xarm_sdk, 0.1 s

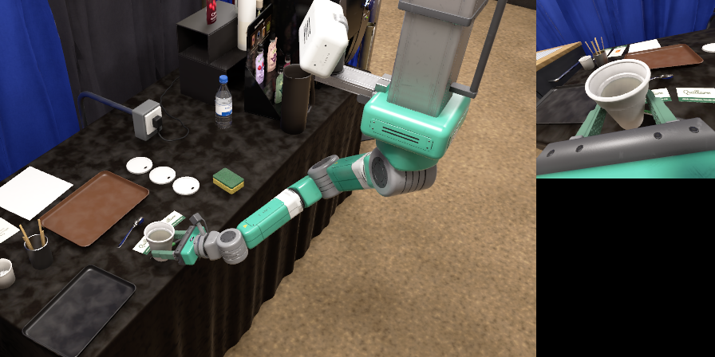R 564 211 92, 92 23 -31, 24 -97 0, 67. Base. Camera -218 1018 1279, 37 -67 -65, -86 -52 4
arm.set_servo_cartesian([563.7, 210.8, 91.9, -180.0, -72.1, 13.8])
arm.set_gripper_position(515)
base.move(0.0, 0.0, 0.0)

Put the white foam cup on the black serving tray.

arm.set_servo_cartesian([580.0, 265.2, 89.9, -180.1, -72.1, 15.9])
arm.set_gripper_position(503)
base.move(0.0, -0.2, 0.0)
